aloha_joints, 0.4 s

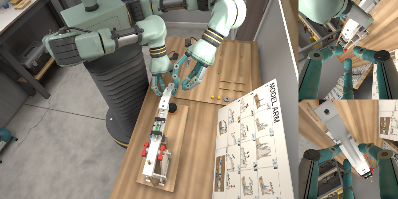R joints 116 -3 -101 90 -122 106 -110, 511 74 232, 41 -14 -90, 88 -18 43, 34, tips 0 -23 147, 25 16 148, -19 9 146. L joints 107 37 -87 75 -75 87 122, 582 104 329, 6 -69 -72, -28 68 -68, 24, tips 0 20 146, 18 -10 147, -17 -10 146. Torso joints 360. Base. Camera 896 -140 799, -56 20 -81, 50 85 -13
[1.859, 0.647, -1.525, 1.313, -1.310, 1.524, 2.127, 0.17, 0.000, 0.020, 0.146, 0.018, -0.010, 0.147, -0.017, -0.010, 0.146, 2.020, -0.050, -1.759, 1.569, -2.131, 1.846, -1.921, 0.24, 0.000, -0.023, 0.147, 0.025, 0.016, 0.148, -0.019, 0.009, 0.146, 0.360, 0.000, 0.000, 0.000]

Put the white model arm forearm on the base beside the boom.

[1.859, 0.647, -1.525, 1.313, -1.310, 1.524, 2.127, 0.17, 0.000, 0.019, 0.146, 0.018, -0.010, 0.146, -0.016, -0.010, 0.146, 2.015, -0.052, -1.762, 1.570, -2.135, 1.843, -1.916, 0.13, 0.000, -0.017, 0.144, 0.013, 0.008, 0.143, -0.014, 0.007, 0.143, 0.360, 0.000, 0.000, 0.000]
